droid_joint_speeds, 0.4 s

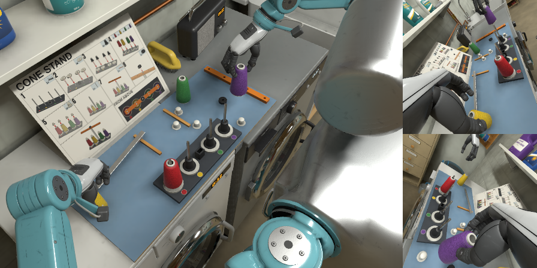R joints 101 67 -83 122 101 -62 -6, 424 -198 220, 0 0 -100, 49 87 0, 30, tips 15 24 124, 21 69 125, 4 70 125. L joints 92 79 -75 111 108 -66 -24, 444 312 214, 0 0 -100, -57 82 0, 52, tips 15 -14 124, 21 -80 126, 4 -80 125. Torso joints 309. Base. Camera 64 435 859, 38 -47 -79, -78 -62 0

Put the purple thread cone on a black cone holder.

[0.09, -0.47, 0.14, -0.19, 0.30, -0.19, -0.26, 0.84, 0.000, 0.000, 0.000, 0.000, 0.000, 0.000, 0.000, 0.000, 0.000, 0.00, 0.00, 0.00, 0.00, 0.00, 0.00, 0.00, 0.46, 0.000, 0.000, 0.000, 0.000, 0.000, 0.000, 0.000, 0.000, 0.000, -0.001, 0.000, 0.000, 0.000]
